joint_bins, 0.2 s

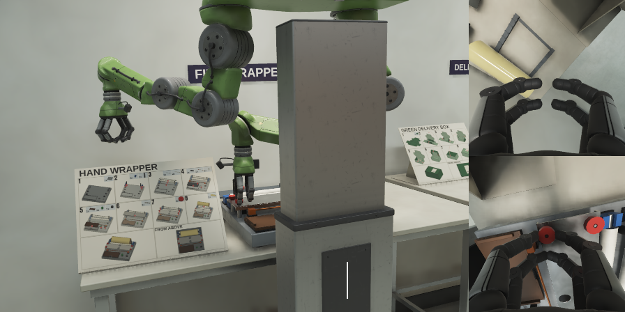R joints -58 -32 69 65 135 127 -156, 269 101 113, 1 1 -100, 98 -19 1, 20, tips 19 -18 146, 18 18 146, -18 5 142, -18 -5 142. L joints 35 17 77 19 119 149 28, 497 493 311, 0 0 -100, -57 82 0, 14, tips 18 15 131, 18 -15 131, -18 -15 130, -18 15 131. Torso joints 843. Base. Camera -934 522 462, 94 -31 -15, -32 -95 -4

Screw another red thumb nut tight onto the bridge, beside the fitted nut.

126 133 120 134 124 135 184 12 128 128 128 128 128 128 128 128 129 128 128 129 128 128 128 128 128 128 128 28 128 128 128 128 128 128 128 128 128 128 128 128 128 128 128 128
